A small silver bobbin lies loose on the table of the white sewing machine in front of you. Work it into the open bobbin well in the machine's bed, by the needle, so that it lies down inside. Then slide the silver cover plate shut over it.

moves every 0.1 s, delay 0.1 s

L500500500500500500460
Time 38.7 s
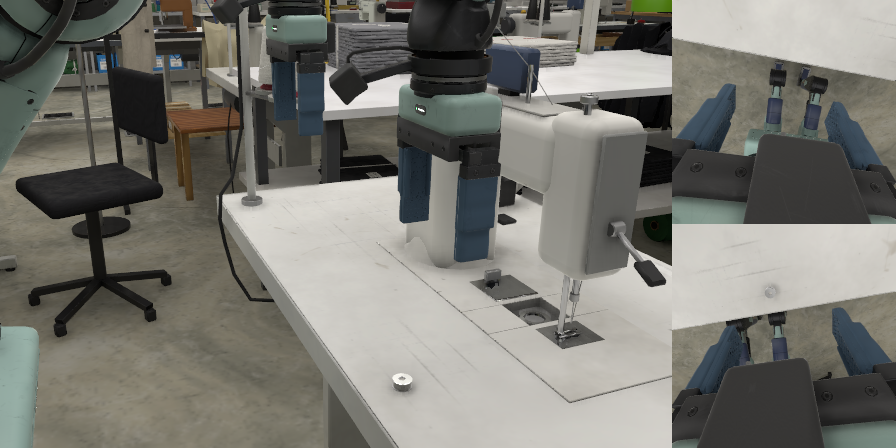C520 R522555393500600500536500407094e460494351 L486542458500600500536500407094e411490461

L502502497500501499460
L504506491500502497460
L508513482500505494482
L513520472501508490500
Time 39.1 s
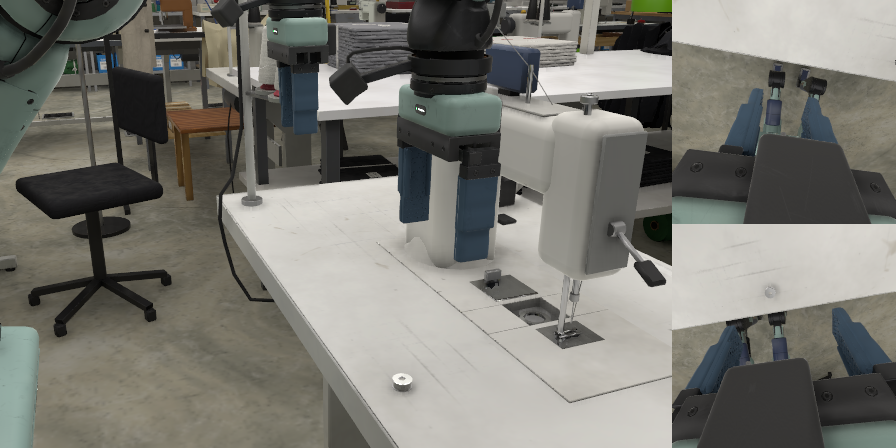C520 R522555393500600500536500407094e460494351 L487544455503600500534499406036e411489461

L517526463501510487500
L520529457501512485500
L520530454501512484500
L521531454501513484500
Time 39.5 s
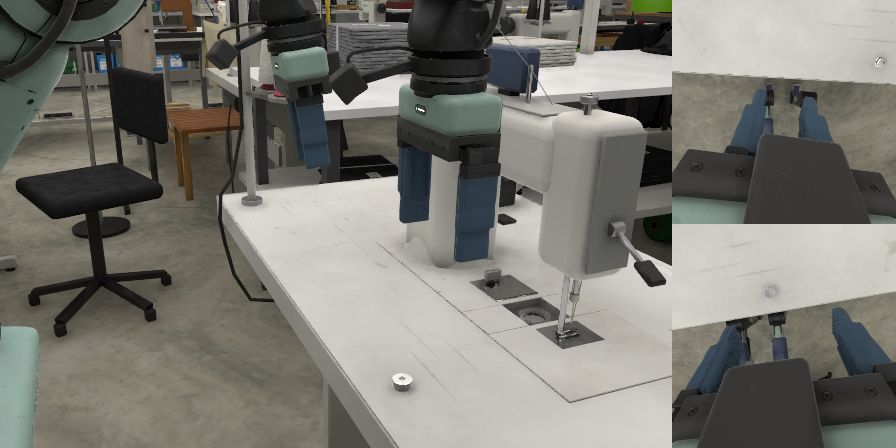C520 R522555393500600500536500407094e460494351 L493553442518598500522496402036e410488460

L520531453501513484500
L520531452501513484500
L520532452500512483500
L521532453500512483500
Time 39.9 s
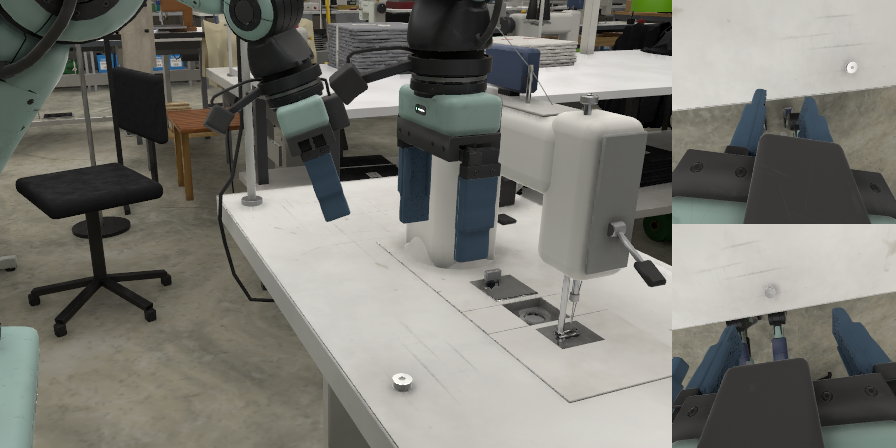C520 R522555393500600500536500407094e460494351 L500564426536593498506495400036e412489457

L521533454501513483500
L521533455501513484500
L521533457501513484500
L520533460501512485500
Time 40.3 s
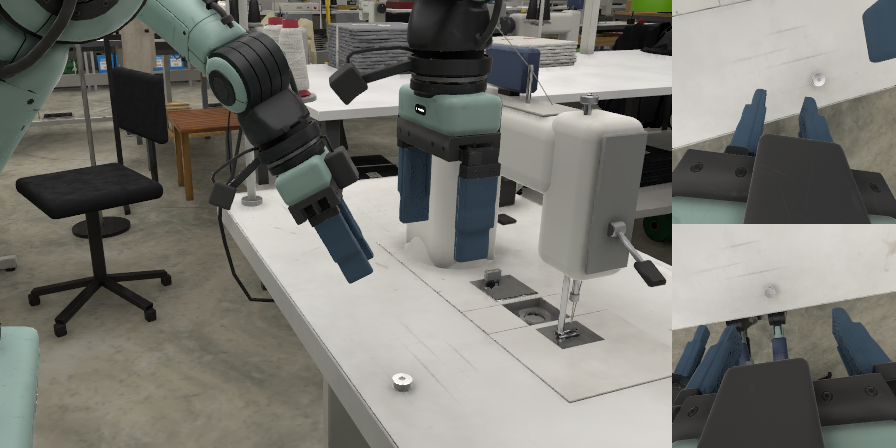C520 R522555393500600500536500407094e460494351 L507575411552585492491496400036e419491451

L518531466501511486500
L516528472500509488500
L512523479500507491500
L509517486500505493500
